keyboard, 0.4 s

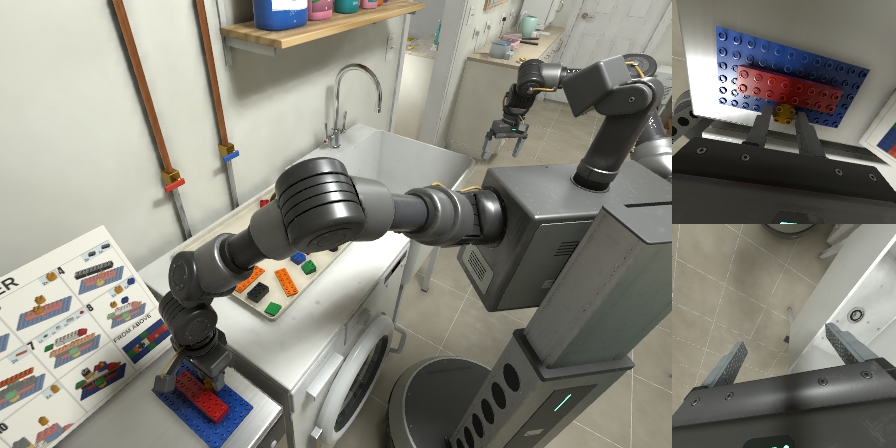R 608 591 1140, 0 100 0, -99 0 -15, 110. L -226 696 354, -1 100 0, -83 -1 56, 34. Base. Camera 733, 2 63 77, 100 -3 0

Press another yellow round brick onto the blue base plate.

L> d2 r33 w6 x1
